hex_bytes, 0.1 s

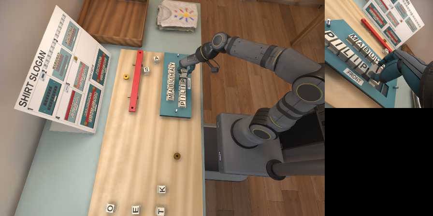R 146 663 446, 1 100 -1, -100 1 6, 11, tips 13 23 105, 13 56 105, 6 38 54. Base. Camera 739, 6 93 37, 100 -7 0

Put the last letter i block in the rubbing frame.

80180081C800800800FFF800800800800800800800800800800800800
